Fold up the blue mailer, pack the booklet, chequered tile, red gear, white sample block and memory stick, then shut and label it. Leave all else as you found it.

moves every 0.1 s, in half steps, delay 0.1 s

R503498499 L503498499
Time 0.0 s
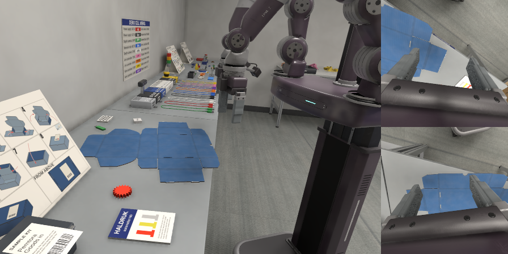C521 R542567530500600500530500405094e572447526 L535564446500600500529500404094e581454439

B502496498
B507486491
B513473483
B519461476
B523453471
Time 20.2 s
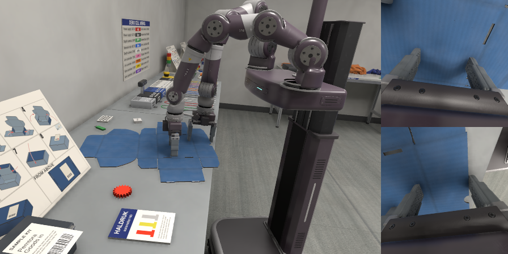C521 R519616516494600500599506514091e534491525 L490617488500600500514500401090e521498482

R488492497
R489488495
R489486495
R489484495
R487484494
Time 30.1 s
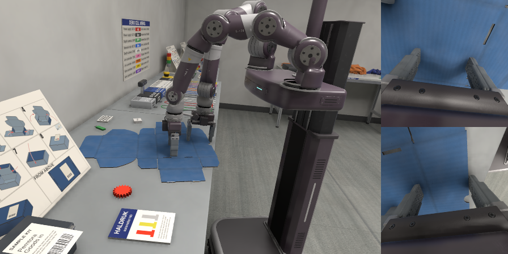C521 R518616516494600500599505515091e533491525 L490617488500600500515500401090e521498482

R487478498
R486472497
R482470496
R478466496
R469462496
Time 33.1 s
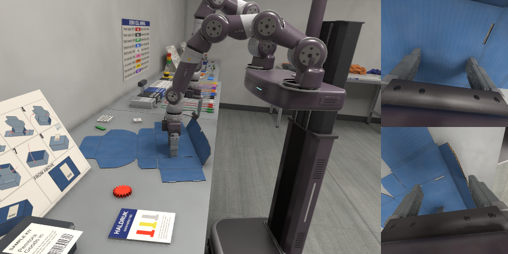C521 R504593540493600499599507488090e523469543 L490617488500600500516500401090e521498482

R507520568497526510500 L507516499
R501552545497528505500
R478556523498528504500
R454538507497526501500
R440518500498526499500
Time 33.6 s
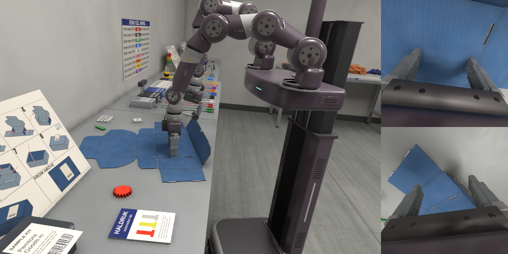C521 R502603553486599498592512463090e520476555 L490617488500600500516500401090e521498482

R436506498497526501500
R447502494497524501500
R458500491498520499500
R466500488499518497500
R473502473498518495500
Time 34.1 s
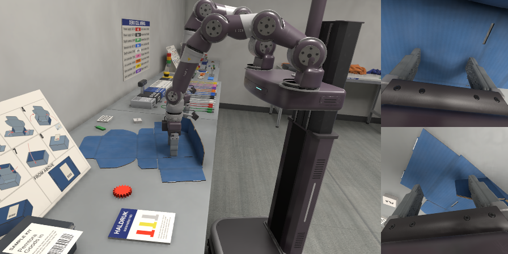C521 R488605551488599499582510444090e514481554 L490617488500600500516500401090e522498482

R479504456498524490500
R492504443500528487500
R508502437500528487500
R523502442501526489500
R533502454500524496500
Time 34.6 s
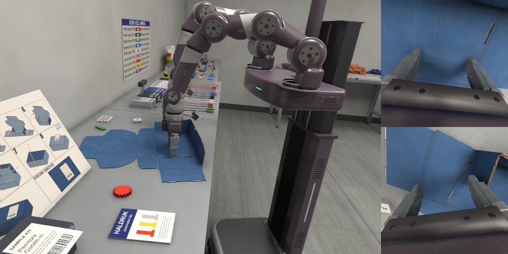C521 R486605538498600500567501426090e513484545 L490617488500600500516500401090e522498482

R527482477498524499500
R505444509498526499500
R475434524498528499500
R446462516498530499500
R422496504499530497500
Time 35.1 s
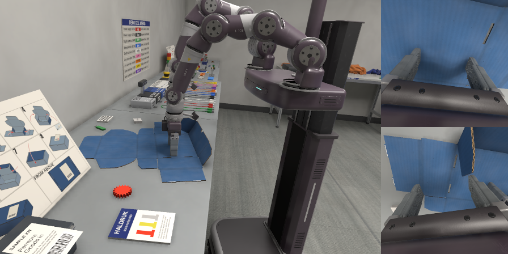C521 R488597536499600500549500413090e517477544 L490617488500600500515500401090e521498482

R408516497496530498500
R405528494496530500500
R411538495497526501500
R427552495497520501500
R452572494495510502500
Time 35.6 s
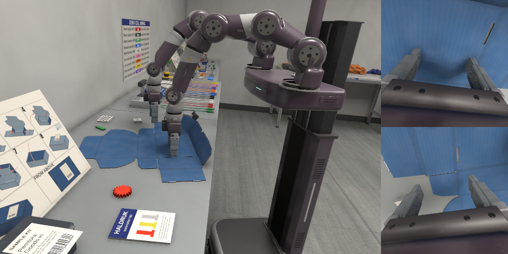C521 R462603535501600497520497402090e509492546 L490617488500600500515500401090e522498482

R473576496495504502500
R489554499
R497528501
R502512501
Re494498499 Le499514502
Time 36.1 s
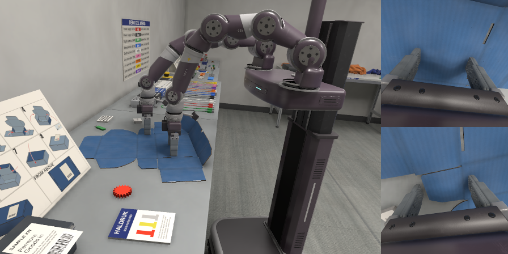C521 R457616535501600495517494402090e505511547 L490617488500600500515500401090e522498482

hold
hold
hold
R502502492
R504502487
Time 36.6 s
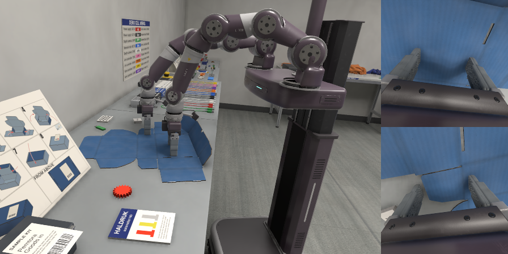C521 R457616535501600495517495402090e505511547 L490617488500600500515500401090e522498482

R503502484
R504500482
R504500487
R500498500500500500500 L500500500500500500500
hold
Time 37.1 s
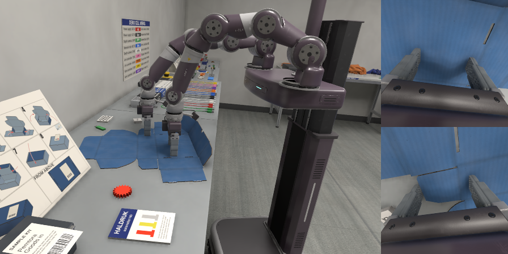C521 R457616532501600496517496402090e505510545 L490617488500600500515500401090e522498482

L498500499
hold
hold
R505500498498498499500 L503512499499498502500
R508500497497498501500 L503522499499494502500
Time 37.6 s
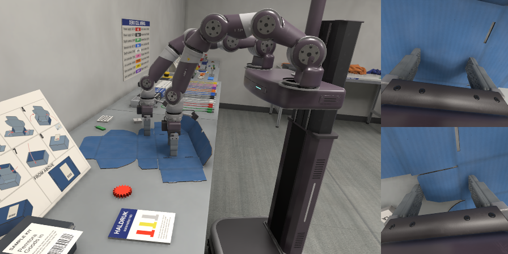C521 R457616532501600495517495402090e505510545 L489617488500600500515500401090e522497482

L503524499500494500500
R502502496498500499500
R501502494
R502502492
R503502490
